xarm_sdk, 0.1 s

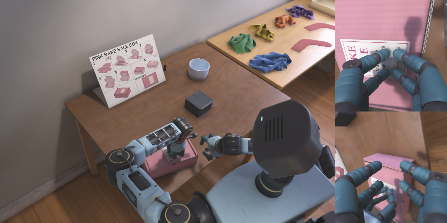R 403 -105 155, 57 -3 -82, -82 5 -57, 26, tips 18 -21 131, 19 21 130, -19 21 131, -19 -21 131. L 471 20 94, 15 -1 -99, -99 6 -15, 4, tips 19 10 131, 19 -10 131, -19 -10 131, -19 9 131. Base. Camera -99 393 1093, 59 -33 -73, -42 -90 7
right.set_servo_cartesian([402.7, -105.5, 155.0, -145.0, 0.1, -93.2])
right.set_gripper_position(199)
right.move_thumb(18.4, -21.4, 130.7)
right.move_index(18.6, 21.0, 130.5)
right.move_middle(-18.6, 21.3, 131.0)
right.move_ring(-18.6, -21.1, 130.8)
left.set_servo_cartesian([470.6, 20.0, 94.2, -171.5, -0.2, -93.3])
left.set_gripper_position(30)
left.move_thumb(19.0, 10.0, 131.1)
left.move_index(18.6, -10.1, 130.9)
left.move_middle(-18.6, -10.0, 131.4)
left.move_ring(-18.6, 8.8, 131.1)
base.move(0.0, 0.0, 0.0)

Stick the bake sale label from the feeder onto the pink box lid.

right.set_servo_cartesian([403.6, -105.4, 154.8, -145.0, 0.1, -93.2])
right.move_index(18.6, 20.9, 130.5)
right.move_middle(-18.6, 21.2, 131.0)
right.move_ring(-18.6, -21.2, 130.7)
left.set_servo_cartesian([456.0, 21.6, 90.7, -172.0, -0.1, -93.2])
left.set_gripper_position(66)
left.move_thumb(19.2, 14.4, 132.7)
left.move_index(18.6, -10.3, 131.5)
left.move_middle(-18.6, -9.9, 131.4)
left.move_ring(-18.6, 16.2, 133.0)
base.move(0.0, 0.1, 0.0)
